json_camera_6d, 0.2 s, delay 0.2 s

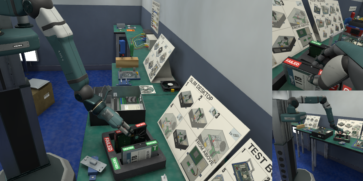R -36 166 878, 52 59 62, 49 38 -78, 20, tips 15 30 124, 23 66 126, 6 64 125. Base. Camera 661, 2 -88 -47
{"arm": {"position": [-0.036, 0.166, 0.878], "rotation": [0.696, -0.713, 0.090, 0.492, 0.382, -0.782], "gripper": 0.020, "thumb": [0.015, 0.030, 0.124], "index": [0.023, 0.066, 0.126], "middle": [0.006, 0.064, 0.125]}, "base": [0.000, 0.000, 0.000]}

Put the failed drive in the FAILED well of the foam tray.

{"arm": {"position": [-0.036, 0.166, 0.878], "rotation": [0.695, -0.713, 0.090, 0.492, 0.382, -0.782], "gripper": 0.021, "thumb": [0.015, 0.028, 0.124], "index": [0.024, 0.068, 0.126], "middle": [0.007, 0.066, 0.125]}, "base": [0.000, 0.000, 0.000]}
